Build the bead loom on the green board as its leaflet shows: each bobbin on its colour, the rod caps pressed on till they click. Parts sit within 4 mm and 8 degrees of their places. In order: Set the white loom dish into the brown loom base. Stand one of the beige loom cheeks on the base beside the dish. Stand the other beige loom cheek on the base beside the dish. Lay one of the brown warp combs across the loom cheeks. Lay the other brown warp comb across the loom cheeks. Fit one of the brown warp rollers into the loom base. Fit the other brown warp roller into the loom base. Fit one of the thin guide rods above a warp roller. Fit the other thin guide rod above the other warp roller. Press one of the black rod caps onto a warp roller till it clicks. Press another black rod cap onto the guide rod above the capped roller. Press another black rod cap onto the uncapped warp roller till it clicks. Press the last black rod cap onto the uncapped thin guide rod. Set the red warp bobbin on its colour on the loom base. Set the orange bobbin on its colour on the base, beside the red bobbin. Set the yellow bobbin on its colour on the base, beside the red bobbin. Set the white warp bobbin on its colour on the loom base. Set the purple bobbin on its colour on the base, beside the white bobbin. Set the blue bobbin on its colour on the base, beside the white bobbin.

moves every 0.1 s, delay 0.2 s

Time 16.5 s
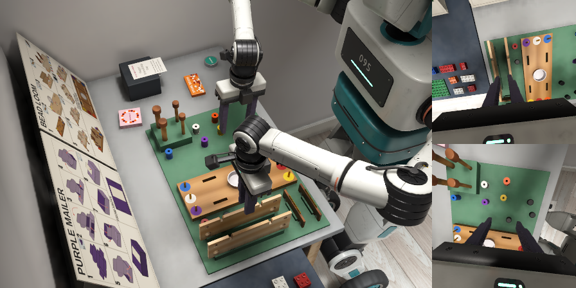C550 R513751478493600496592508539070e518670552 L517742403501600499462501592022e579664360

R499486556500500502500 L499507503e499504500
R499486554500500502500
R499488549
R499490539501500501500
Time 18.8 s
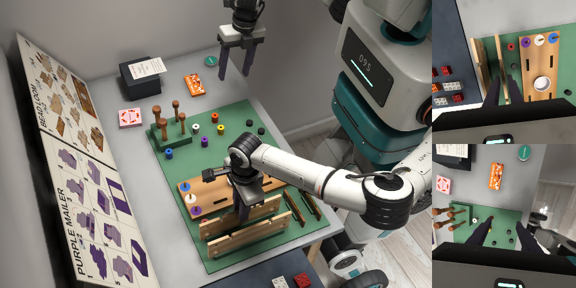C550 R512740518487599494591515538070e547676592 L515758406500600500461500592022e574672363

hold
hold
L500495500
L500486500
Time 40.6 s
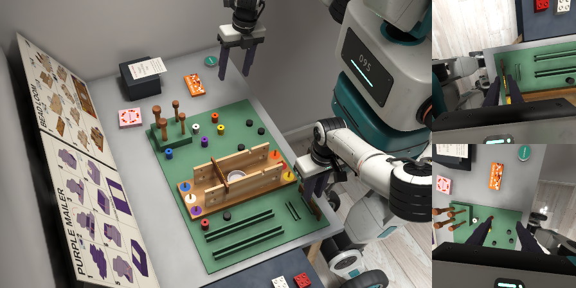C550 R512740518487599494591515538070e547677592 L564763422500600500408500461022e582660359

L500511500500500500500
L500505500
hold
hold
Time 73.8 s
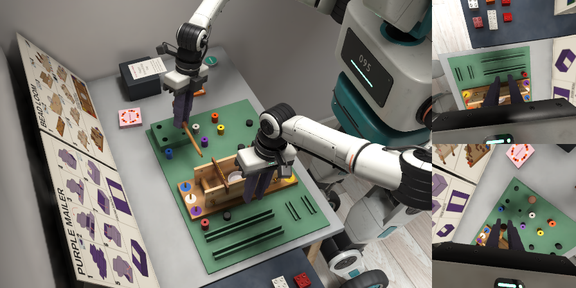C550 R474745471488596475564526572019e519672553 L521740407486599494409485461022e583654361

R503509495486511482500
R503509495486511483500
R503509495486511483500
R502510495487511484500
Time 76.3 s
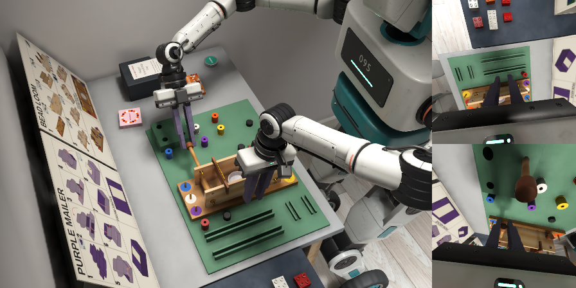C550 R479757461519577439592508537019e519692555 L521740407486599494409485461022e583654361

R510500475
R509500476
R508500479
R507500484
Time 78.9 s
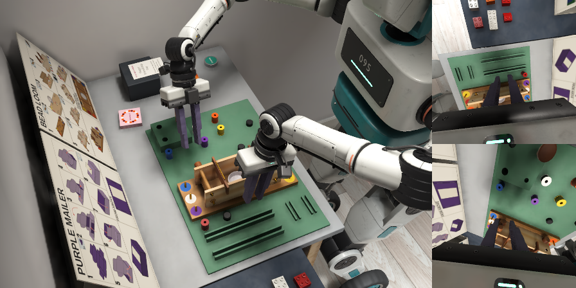C550 R481749458507589456581521554031e517679550 L521740407486599494409485461022e583654361

R491494523514489518500
R491494524514489518500
R490493523514489518500
R490493523514489518500
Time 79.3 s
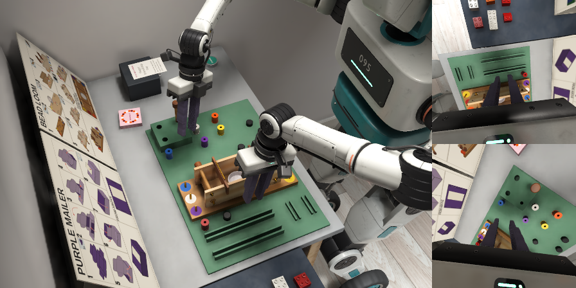C550 R477747468487596475563527573031e518672552 L521740407486599494409485461022e583654361

R491492522514488518500
R491492522514488518500
R490492523514489518500
R490492522514489518500
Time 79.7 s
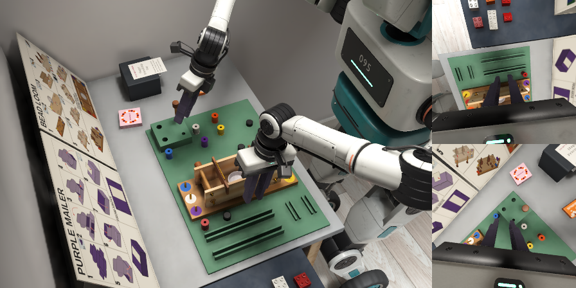C550 R473743478463592491541525587031e521666555 L521740407486599494409485461022e583654361

R490491522514489518500e505491506
R491491520514489517500
R492491519513490516500
R493496515510492513500
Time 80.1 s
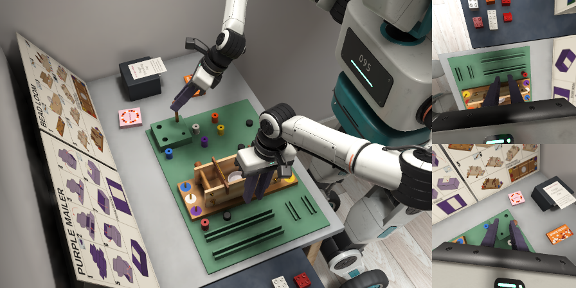C550 R469740488440580500519514597031e523663558 L521740407486599494409485461022e583653361

R495503510507495509500
R498507505504497505500
hold
R500501501
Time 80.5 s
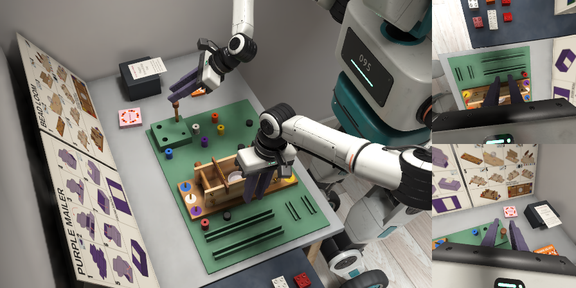C550 R466738495425566503506501600031e524663561 L521740407486599494409485461022e583653361

hold
R500500500
R500504499
R500512499500501501500
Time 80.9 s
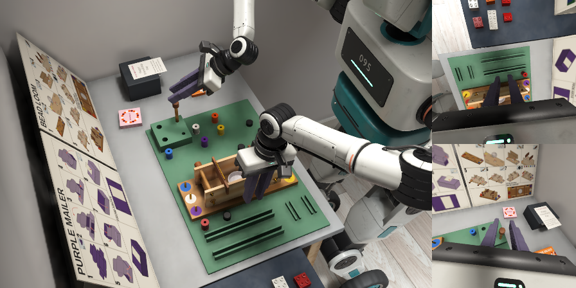C550 R466739495424565503504500600031e524664561 L521740407486599494409485461022e583653361

R500517500
R500516500
R500512500
hold
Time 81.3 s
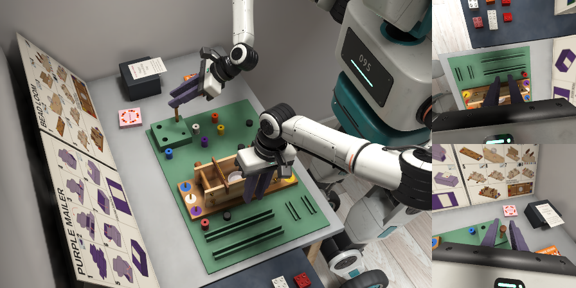C550 R466744495423564504505500600031e522666559 L521740407486599494409485461022e583653361

R500501500
hold
hold
R500500500500500500477
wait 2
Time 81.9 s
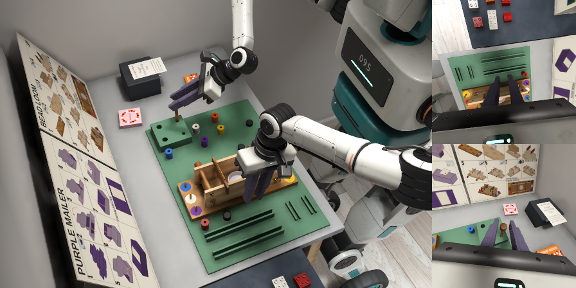C550 R466747495423564504505500600031e522668558 L521740407486599494409485461022e583653361

hold
hold
hold
R500494500
R500484500
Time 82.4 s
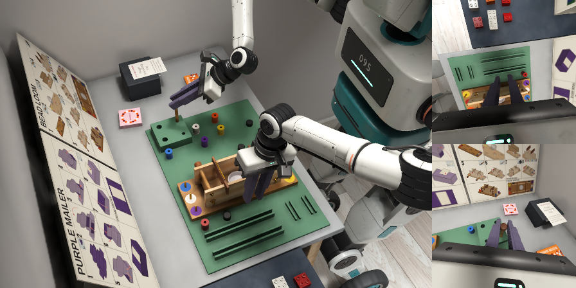C550 R466747495423564504505500600019e522668558 L521740407486599494409485461022e583653361

R503477500499501497500
R509475500496504493500
R516483499492508488500
R523498498490511484500
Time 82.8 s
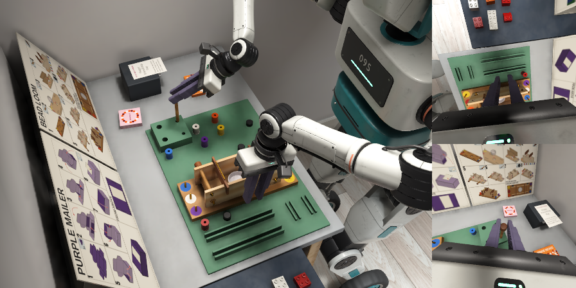C550 R467739495425566504506502600019e523665560 L521740407486599494409485461022e583653361

R526508497489513482500e502498503
R526511497488513481500e503500505
R526511497487513481500e504503508
R527511497487513481500
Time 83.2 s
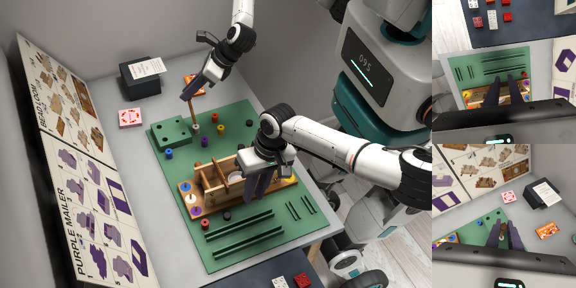C550 R477739494444583503525513596019e525662563 L521740407486599494409485461022e583653361

R528510496488512481500
R527509496488512481500
R527509495488513481500
R527509495488513481500
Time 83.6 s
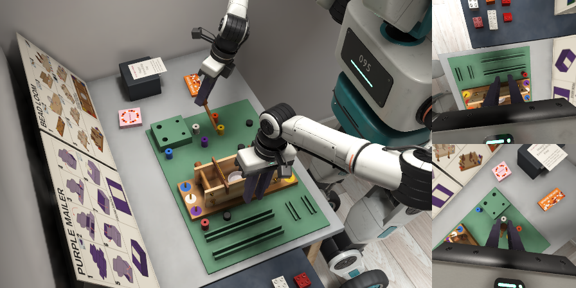C550 R489743493470595495548520585019e527664567 L521740407486599494409485461022e583654361

R527508495487512481500
R527507495487512481500
R527507495488513481500
R526507494488513481500
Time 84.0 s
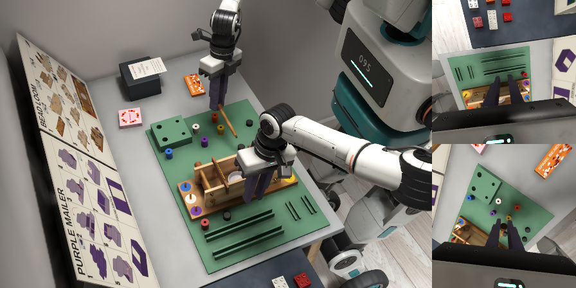C550 R501747490496598479569518570019e529669573 L521740407486599494409485461022e583654361

R526506494487513481500
R526506494487512482500
R525506494488512482500e512510514
R523506494489512482500e511510512
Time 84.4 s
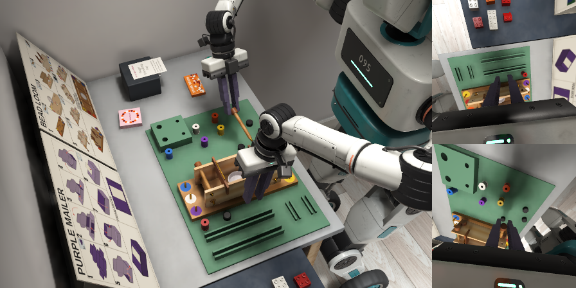C550 R512749488517590460585507552019e534676580 L521740407486599494409485461022e583654361

R518509495491509487500
R511516496495505493500
R506515497498502497500
R502507498
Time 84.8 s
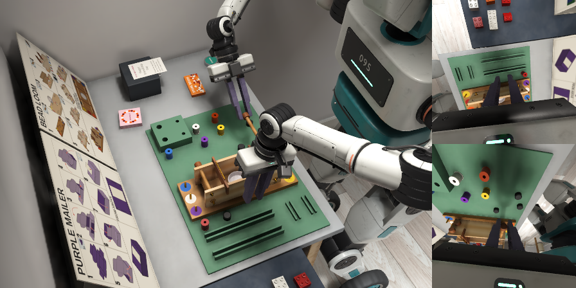C550 R521753485528578444592494539019e539681586 L521740407486599494409485461022e583653361

hold
R500500500
hold
R501501498499500499500
R502502495497500499500
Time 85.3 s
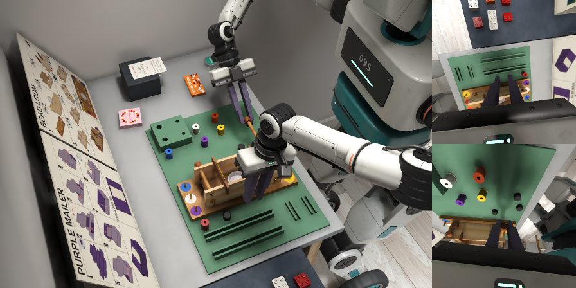C550 R522756485529577443592493538019e538683585 L521740407486599494409485461022e583653361

R502502493496500499500
R503501492
R504501492
R504500492
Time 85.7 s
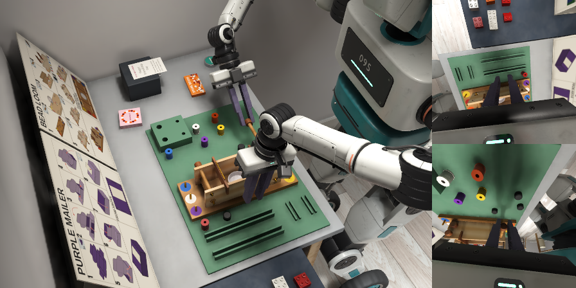C550 R523757483530575441592493538019e538684585 L521740407486599494409485461022e583653361

R503500494
R501500497
hold
hold
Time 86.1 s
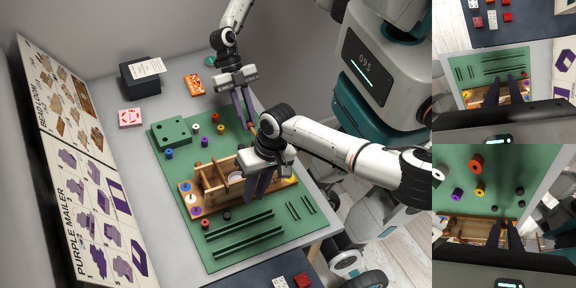C550 R524757480530574440592493538019e537684584 L521740407486599494409485461022e583653361

R503500492
R507500483
R509500477
R510499475
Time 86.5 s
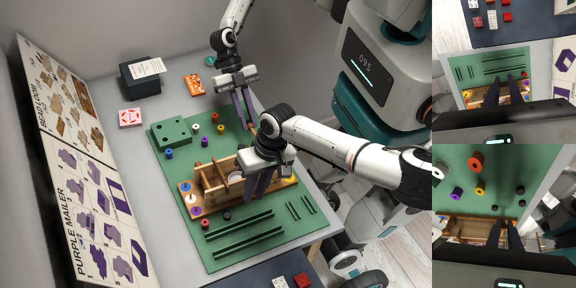C550 R525757478530574440592493538019e536684583 L521740407486599494409485461022e583653361

R510499476499501499500e487496484 Le500501500
R508500479
R506500484
R505500488
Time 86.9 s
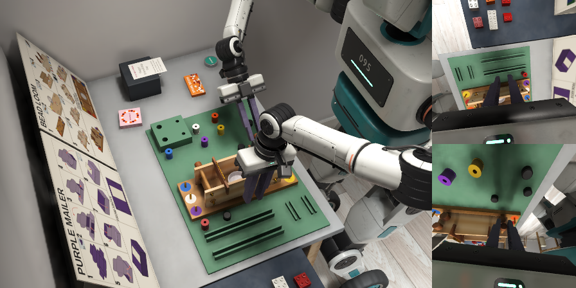C550 R529757468530574440592493538019e530683576 L521740407486599494409485461022e583654361

R504499491
R503499493
R502500496
hold
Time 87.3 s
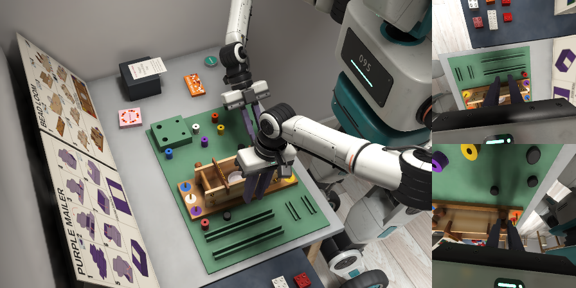C550 R531757462530574440592492537019e527682572 L521740407486599494409485461022e583654361

R500500500
hold
R500500500500500500512 L500500500500500500511
hold
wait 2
